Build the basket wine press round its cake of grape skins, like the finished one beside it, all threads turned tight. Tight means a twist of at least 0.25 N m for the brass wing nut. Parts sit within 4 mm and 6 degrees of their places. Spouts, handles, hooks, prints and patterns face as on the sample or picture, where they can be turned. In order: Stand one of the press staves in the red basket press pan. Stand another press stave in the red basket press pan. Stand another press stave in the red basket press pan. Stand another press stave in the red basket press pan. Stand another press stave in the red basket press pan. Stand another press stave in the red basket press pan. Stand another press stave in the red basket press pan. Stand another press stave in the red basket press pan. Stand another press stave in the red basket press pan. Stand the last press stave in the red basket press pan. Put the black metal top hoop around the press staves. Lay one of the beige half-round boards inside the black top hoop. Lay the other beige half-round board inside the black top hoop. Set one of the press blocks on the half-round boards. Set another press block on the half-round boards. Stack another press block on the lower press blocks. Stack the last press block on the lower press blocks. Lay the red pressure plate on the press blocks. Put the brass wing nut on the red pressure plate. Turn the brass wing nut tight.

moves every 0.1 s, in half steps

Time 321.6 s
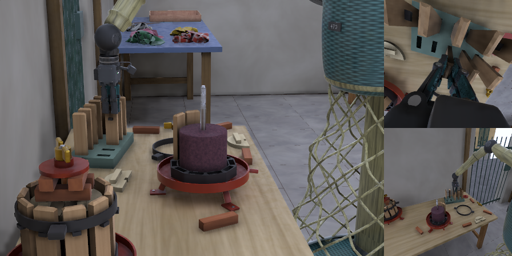C516 R434610704500600501513499599013e498469763

R501480498e502492514
R501460498e508478516
R501446496
R504444488
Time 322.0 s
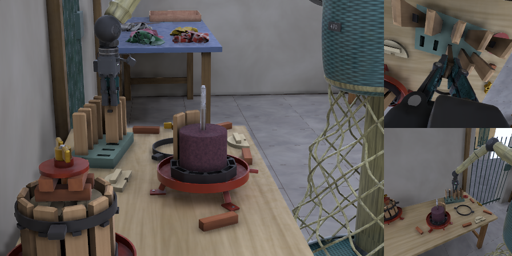C516 R434602704500600501513499599013e499465765

R505444457
R509448428500502500500
R512450403e512486445
R513452387500502500500e510494436
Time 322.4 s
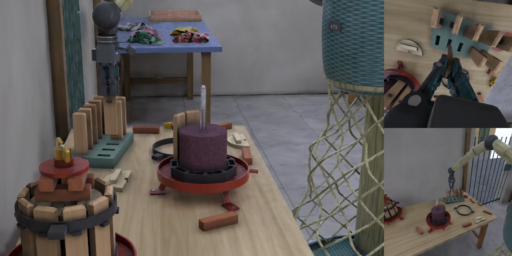C516 R436591687500600501514499599013e502460758

R513456380
R515458378497502500500
R518460381499504502500
R522458381500504500500e520504423
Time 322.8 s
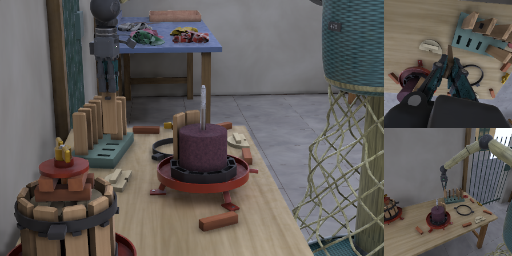C516 R440582661500600501516499599013e506460740

R530458387e519504431
R539460393497502500500e524496434
R550458401499504502500e529488437
R561458406500504500500
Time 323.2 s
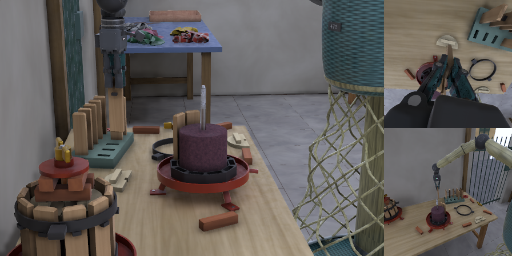C516 R449573639500600501519499598013e511459726

R575456411
R584458419500504500500
R594458429e545460463
R600458438498502499500
